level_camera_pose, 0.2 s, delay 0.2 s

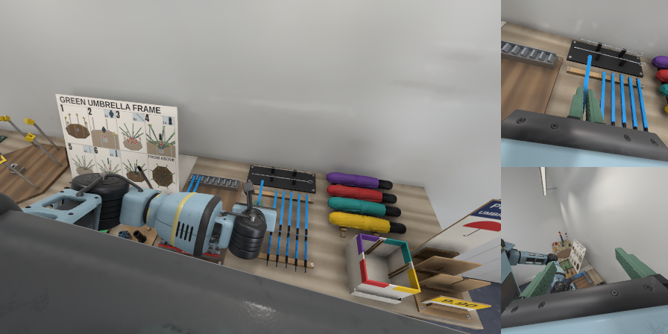R 326 99 246, -84 7 54, 54 -4 84, 110. L 23 568 336, 14 66 74, 98 0 -19, 7. Base. Head 14 49. Camera 638, 0 76 65, 100 0 0
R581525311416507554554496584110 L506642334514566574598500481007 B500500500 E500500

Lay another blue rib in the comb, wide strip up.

R581525312 L482641338514565575598500482000 E500499
